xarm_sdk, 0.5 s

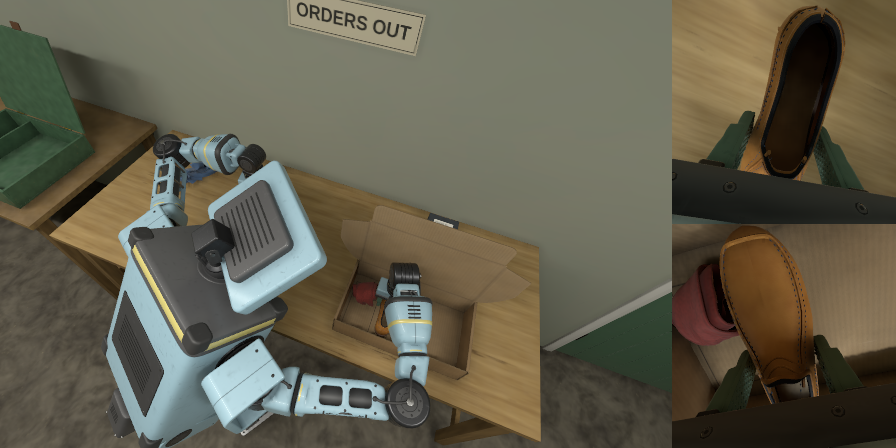R 528 -275 84, 0 0 -100, 49 -87 0, 59. L 403 297 155, 0 0 -100, 64 -77 0, 59. Base. Camera 76 -455 1071, 42 44 -79, 77 -63 6
right.set_servo_cartesian([528.4, -274.9, 84.2, 180.0, 0.1, 29.5])
right.set_gripper_position(457)
left.set_servo_cartesian([403.1, 297.1, 155.0, -179.8, 0.1, 39.9])
left.set_gripper_position(458)
base.move(0.0, 0.0, 0.0)

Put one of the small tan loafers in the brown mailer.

right.set_servo_cartesian([528.6, -274.1, 34.7, 180.0, 0.0, 29.4])
right.set_gripper_position(416)
left.set_servo_cartesian([403.2, 296.9, 155.5, -179.8, 0.1, 39.9])
left.set_gripper_position(414)
